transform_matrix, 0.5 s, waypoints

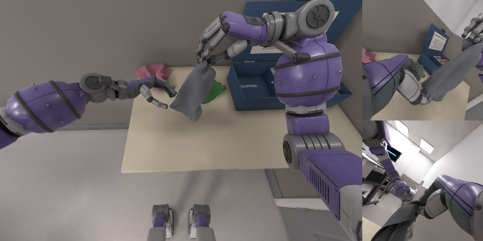R 458 -56 1069, -3 70 -71, -4 71 70, 1, tips 16 35 124, 21 50 126, 6 52 126, -13 47 122. L 457 43 913, -37 -82 -44, -91 41 0, 47, tips 15 -16 124, 21 -78 125, 4 -79 125, -12 -80 122. Base. Head 0 60. Camera 156 0 1286, 50 0 -87, 0 -100 0
right matrix: -0.999 -0.038 -0.035 0.458 -0.051 0.708 0.704 -0.056 -0.002 0.705 -0.709 1.069; gripper: 0.001; thumb: 0.016 0.035 0.124; index: 0.021 0.050 0.126; middle: 0.006 0.052 0.126; ring: -0.013 0.047 0.122
left matrix: -0.184 -0.910 -0.371 0.457 -0.400 0.414 -0.818 0.043 0.898 -0.002 -0.440 0.913; gripper: 0.047; thumb: 0.015 -0.016 0.124; index: 0.021 -0.078 0.125; middle: 0.004 -0.079 0.125; ring: -0.012 -0.080 0.122
base: 0.000 0.000 0.000
head: -0.001 1.049

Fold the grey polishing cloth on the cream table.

right matrix: -0.999 -0.038 -0.035 0.459 -0.052 0.708 0.704 -0.055 -0.002 0.705 -0.709 1.069; gripper: 0.000; thumb: 0.018 0.067 0.110; index: 0.019 0.031 0.116; middle: 0.005 0.041 0.120
left matrix: -0.184 -0.910 -0.372 0.444 -0.402 0.415 -0.816 0.016 0.897 -0.001 -0.442 0.899; gripper: 0.050; thumb: 0.015 -0.015 0.124; index: 0.021 -0.079 0.125; middle: 0.004 -0.079 0.126
base: 0.000 0.001 0.000
